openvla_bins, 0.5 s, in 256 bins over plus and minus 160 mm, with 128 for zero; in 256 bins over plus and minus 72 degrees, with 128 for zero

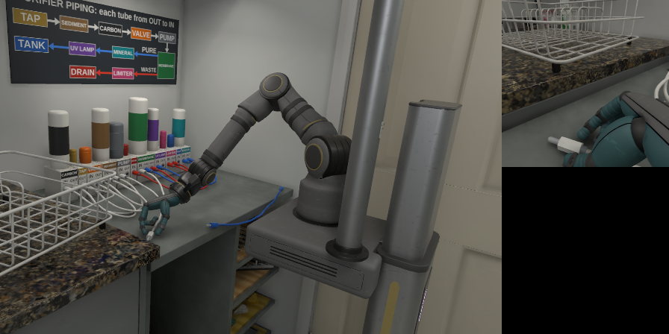R -252 162 991, -6 87 -50, -100 -8 -3, 11, tips 12 23 104, 13 56 105, 5 37 63. Base. Camera 447, 9 -96 -26

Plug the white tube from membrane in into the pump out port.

128 132 127 128 128 128 23 128 132 128 128 125 128 128 128 128 128 128 128
